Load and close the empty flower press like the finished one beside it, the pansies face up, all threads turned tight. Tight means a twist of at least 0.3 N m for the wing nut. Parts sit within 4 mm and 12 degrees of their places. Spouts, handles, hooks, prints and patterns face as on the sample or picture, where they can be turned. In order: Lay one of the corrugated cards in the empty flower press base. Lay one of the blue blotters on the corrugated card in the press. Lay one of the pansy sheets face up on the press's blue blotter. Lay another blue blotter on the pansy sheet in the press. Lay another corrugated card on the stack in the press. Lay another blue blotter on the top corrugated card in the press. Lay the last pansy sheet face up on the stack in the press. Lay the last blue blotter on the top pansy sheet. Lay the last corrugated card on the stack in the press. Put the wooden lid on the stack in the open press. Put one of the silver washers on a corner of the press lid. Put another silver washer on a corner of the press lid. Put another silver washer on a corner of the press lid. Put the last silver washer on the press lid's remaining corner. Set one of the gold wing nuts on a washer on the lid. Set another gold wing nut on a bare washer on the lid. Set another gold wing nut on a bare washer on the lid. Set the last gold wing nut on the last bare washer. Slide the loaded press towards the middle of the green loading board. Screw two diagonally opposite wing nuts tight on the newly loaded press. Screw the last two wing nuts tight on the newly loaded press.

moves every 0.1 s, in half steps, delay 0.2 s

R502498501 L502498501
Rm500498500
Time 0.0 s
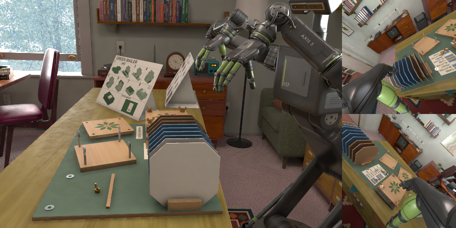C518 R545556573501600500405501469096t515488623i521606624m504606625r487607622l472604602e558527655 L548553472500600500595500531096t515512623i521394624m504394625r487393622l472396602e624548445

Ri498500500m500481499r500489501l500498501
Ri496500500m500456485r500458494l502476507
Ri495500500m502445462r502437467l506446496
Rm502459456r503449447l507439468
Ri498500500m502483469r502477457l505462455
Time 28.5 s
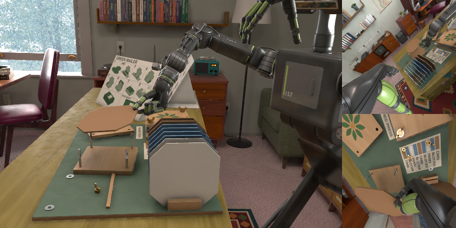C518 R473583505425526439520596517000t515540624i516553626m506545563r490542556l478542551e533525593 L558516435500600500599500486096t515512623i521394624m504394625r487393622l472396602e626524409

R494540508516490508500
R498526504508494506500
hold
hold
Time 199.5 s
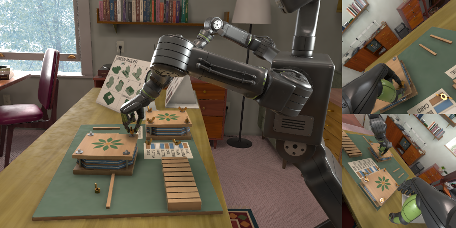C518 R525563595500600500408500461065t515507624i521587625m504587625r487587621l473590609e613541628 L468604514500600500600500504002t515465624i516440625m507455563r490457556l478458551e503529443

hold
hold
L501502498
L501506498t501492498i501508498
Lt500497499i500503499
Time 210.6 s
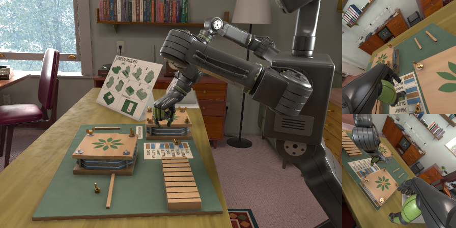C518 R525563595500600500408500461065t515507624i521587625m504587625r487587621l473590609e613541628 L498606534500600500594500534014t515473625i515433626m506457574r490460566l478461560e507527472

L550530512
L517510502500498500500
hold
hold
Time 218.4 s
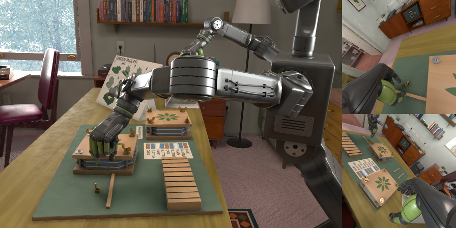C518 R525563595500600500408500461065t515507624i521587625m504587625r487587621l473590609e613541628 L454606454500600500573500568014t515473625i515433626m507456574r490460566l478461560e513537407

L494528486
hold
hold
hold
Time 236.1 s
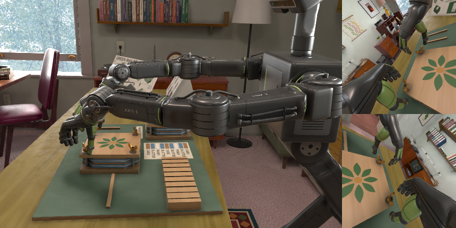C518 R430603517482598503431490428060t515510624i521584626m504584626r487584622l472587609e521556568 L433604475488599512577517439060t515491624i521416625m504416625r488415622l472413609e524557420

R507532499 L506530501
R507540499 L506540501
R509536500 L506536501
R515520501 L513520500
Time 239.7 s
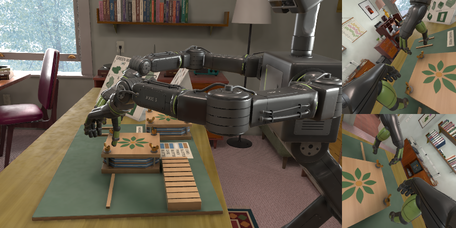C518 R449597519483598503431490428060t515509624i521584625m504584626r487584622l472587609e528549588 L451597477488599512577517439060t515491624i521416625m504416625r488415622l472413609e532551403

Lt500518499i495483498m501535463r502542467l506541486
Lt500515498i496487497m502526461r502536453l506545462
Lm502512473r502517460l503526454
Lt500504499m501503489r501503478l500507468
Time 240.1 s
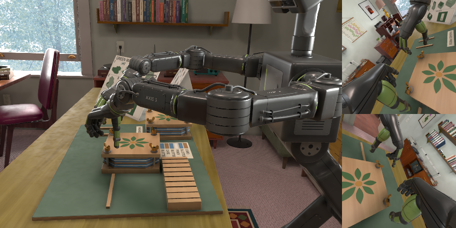C518 R449596519483598503431490428060t515509624i521584625m504584626r487584622l472587609e528549588 L451597477488599512577517439066t515506625i517400626m505450597r488451599l477446603e532551403

Lm500502493l500498488
Lm500500495r500500497l500500496
Rt500499500i500501500 Lr500500498l501499497
Rt500495501i498507501m500489496r500494498l500498500
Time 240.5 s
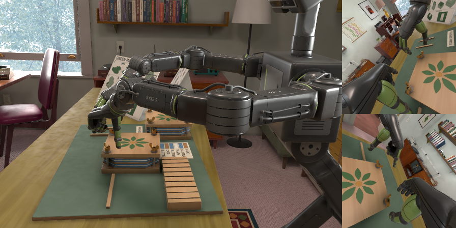C518 R449596519482598503431490428060t515509624i521584625m504584626r487584622l472587609e528549588 L451597477488599512577517439070t515512623i515397625m506457577r490460568l478461562e532551403

Rt500487500i496514500m501470480r501476489l502481500
Rt500482499i495518498m502464462r502458467l506460487
Rt500484498i496514497m502473459r503464453l507455462
Rr502484460l504473456
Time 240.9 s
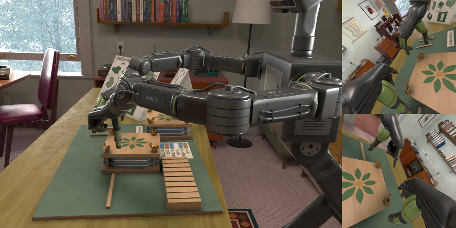C518 R449596519483598503431490428063t515501625i518595626m504561613r488567615l474575610e528549588 L451597477488599512577517439071t515512623i515397624m506456575r490460566l479461560e532551403

Rr501497481l500494468
Rm500499494
Rm500501496r500500498l501500497
Rm500501497r500500496l501500496
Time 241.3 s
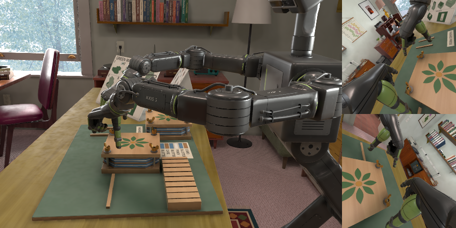C518 R449596519482598503431490428071t515488623i515606623m506543578r490540570l478539564e528549588 L451597477488599512577517439071t515512623i515397624m506456575r490460566l479461560e532551403

hold
Rl500500498
Rr500500499
hold
hold
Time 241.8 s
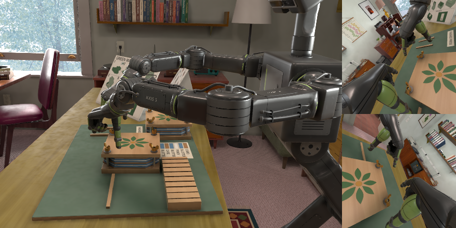C518 R449596519483598503431490428072t515488623i515606623m506544575r490540566l479539560e528549588 L451597477488599512577517439071t515512623i515397624m506456575r490460566l479461560e532551403

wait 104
R508498502499496502500t500501500i500498501 L504498502501496498500t501499500i500501500
R535500502500466504500t500512501i500481502 L504502506495474493500t501489501i500512501
R563502503502436510500t500512501i500482502 L504504511486450488500t500486501i500512500e481482537
R572502505503420513500t500515501i500486501 L503502515482436486500t500485501i500509500
R564502506503412513500t500513500i500489500e512556515 L503502517483430485500t500487500i500509499
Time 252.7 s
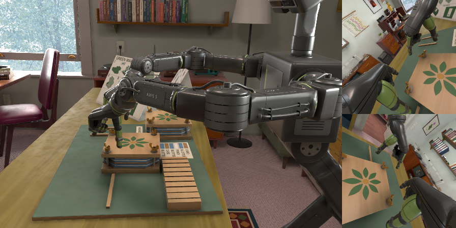C518 R453597518480598501444489418059t515495624i515594626m506544575r490540566l479539560e529550590 L452597477490599508585512449060t516505624i515405626m506456575r490460566l479461560e531549405

R556502504500408513500t500513500i500489500e500554496 L501502512486442488500t500487500i500512500
R547504504500404513500t500513500i500490500e490534479 L502500505492470494500t500487500i500511500
R543502499502402514500t500512500i500488500 Lt500489500i500512500
R542500497502400514500t500510500i500487500 Lt500491500i500512500
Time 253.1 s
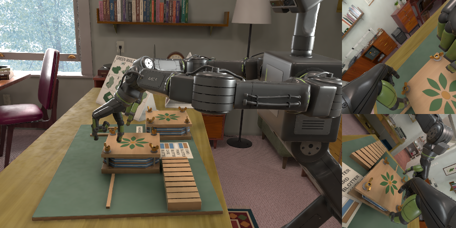C518 R466598520474596486507488401036t515511624i515579626m506544575r490540566l479539560e532560596 L452598480499600495599500489036t515488624i515419625m506456575r490460566l479461560e526544417

R547500499503402513500t500509500i500488500 Lt500492500i500512500
R555500501503406513500t500509500e474486453 Lt500491500
R562500502503414513500t500502500i500495499e482480469 Lt500491500i500506500
R563500503504424511500t501515496i502483494m500500498r500500498l500500498e490488479 Lt500497499i500506499
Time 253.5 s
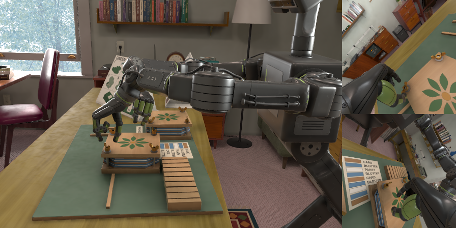C518 R477598519481593468577494436014t515525625i516564626m506544575r490540566l479539560e527562586 L452598479500600494600500490016t515476625i515434626m506456574r490460566l479461560e525544419

R553502502503444508500t500502499i500497499m500500499r500501500l500500499 Lt501484495i503519494m500500497r500499498l500500498
R530500499t501513496i502489496m500500498r500500498l500500498 Lt500496499i500505499m500500499r500500499l500501500
Rt499497502i498510503m500500501r500500501l500500501 Lt501486496i502511496m500500498r500500498l500500498
R502498501501498498500t500502500i500501500m500499500r499500500l500500501 Lt500505502i499494502m500500502r500500501l500500501
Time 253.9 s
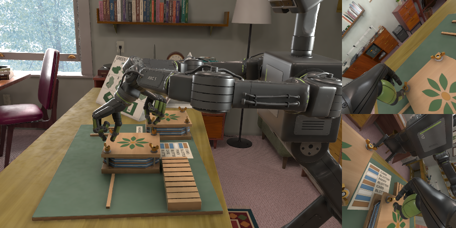C518 R487599519488592463596500471002t515533623i517555623m506544573r490540565l479539559e526560584 L452598480500600494600500490000t516465622i517447623m506456573r490460565l479460559e525544419

Rt499495503i498510503m500500501r500500501 Lt499506502i498491502
Rt500497501i499505501 Li498490503
hold
R503500499 L503500499
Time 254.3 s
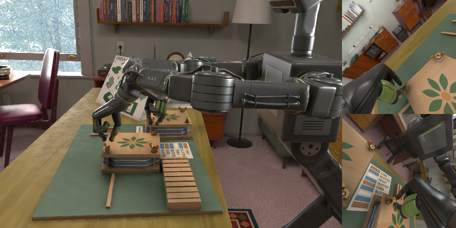C518 R487599519490592463596500473006t515532624i515561625m506544574r490540566l478539559e526561583 L452598479500600494600500490005t515468624i516439625m506456575r490460566l478461559e525544419

R502516496500502500500 L501516498500498500500
R503534495502508501500 L497534496500500500500i500499500
R504528493509540496500 L499528497495534502500
R505510494515578492500e521502547 L504510502488576505500
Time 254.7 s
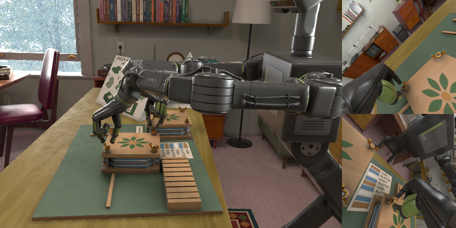C518 R487603519489593464595500470007t515531624i515562625m506544574r490540566l478539559e526563584 L452602479500600494600500490007t515469624i515438625m506456575r490460566l478461560e525546419

R505498494517592488500e526490554 L508496502487592509500e510506471
R505496494514590487500 L507496499487590509500e508504479
R503496495510586485500 L505498498490586511500
R500496496508584484500 L504498500491584513500
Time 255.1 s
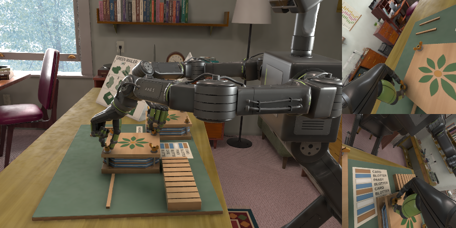C518 R487604518481597485561500421008t515530624i515562625m506544574r490540566l478539559e532562594 L452603479490599487577500436008t515469624i515436626m506456575r490460566l478461560e527548413

R500498496506582483500t501501500 L505498498493584514500
R499498497503582481500t501502500e515482523 L506498496495584515500t499500500i500501500
R498498499498582481500 L505498496498584517500e496552516
R498498499497584480500 L505498496500586518500i500502500e492560534
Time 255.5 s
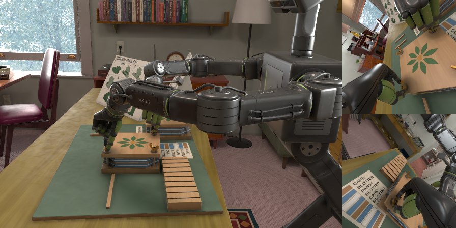C518 R487604518489599500504500400008t515530625i515562625m506544574r490540566l478539559e535558600 L452604479474596493525500403008t516470624i515436625m506456575r490460566l478461560e527555412

R498498499494588481500i500501501 L504500493501588516500t499499500i500501500
R499498502491590482500 L504500493502580514500
R501498503486588484500e510504512 L504498497502546510500t498499500e487498538
R501498503485590486500e509528509 L504498500500516504500
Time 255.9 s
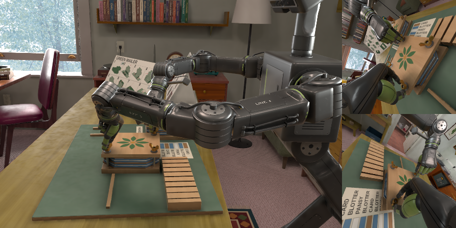C518 R487604518501600499451500413008t515530625i515563626m506544574r490540566l478539559e537555603 L452604479465593511471501404008t516470624i515437626m506456575r490460566l478461560e526563417

R503498504483592489500i500499499
R503498504479594492500
R503498504478598495500 Lt498498500
R505500503477602497500
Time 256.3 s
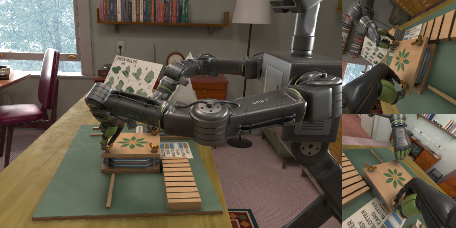C518 R487604518505598482405500470008t515531625i516563626m506544574r490540566l478539559e539559605 L452604479464592517458500409008t515470625i515437626m506456575r490460566l478461560e525563421

R508500502476602503500
R508498502478602507500e464528443
R506498501485574508500t502502499i499499500e469516451 Lt499498499i500500499
R503498499494532504500
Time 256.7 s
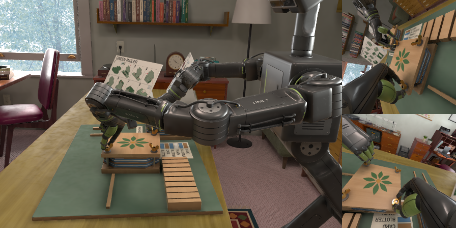C518 R487604519484593468410500544008t515531625i516563625m506544574r490540566l478539559e535566598 L452604479464592516458500409008t515470625i515437626m506456575r490460566l478461560e525563421

hold
hold
R498494499509462496500 L503494504497462492500i500500501
R496490498517424493500 L502490505497424485500
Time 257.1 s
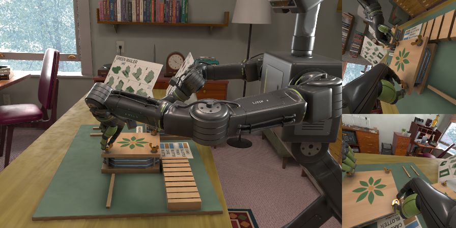C518 R487604519478592468417500556007t515531624i515562626m506544574r490540566l478539559e533566595 L452604479464592516458500409007t515469624i515437625m506456575r490460566l478461560e525563421

R498486499521410495500 L502486505497410483500
R499484497521408497500t500500501e522458536 L502484505501410485500t501501500
R497486496521408499500t499499501e513456522 L500486504504412484500
R497486496519410503500e509472513 L498488504507412486500
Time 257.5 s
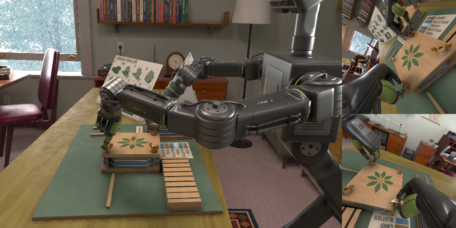C518 R487602518500597475400500498006t516532624i515562625m506544574r490540566l478539559e538560603 L452602479472596494518500402006t514468624i515437626m506456575r490460566l478461560e527560413

R500486496519410507500t499499500e503482504 L497488501509410487500e495482506
R503486495517410511500e496488495 L498488499511410488500
R505494496515410514500e493498492 L500494500513408488500
R505496496512408517500 L498494499515408492500
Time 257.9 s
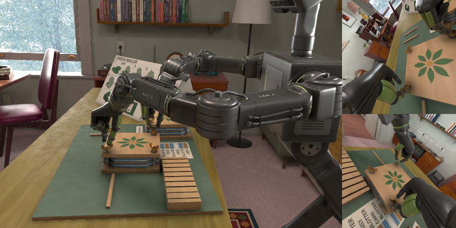C518 R487600518507599492423501436007t515531625i515562625m506544574r490540566l478539559e539555605 L452600479489598487574500433007t515469624i515437626m506456575r490460566l478461560e527555413

R505498498511404519500 L501498498516406495500
R507498499507402522500e484514478 L500496496517404497500
R507498499504400522500e481510475 L502498496518402500500
R506498501499398524500 L502498496517398502500
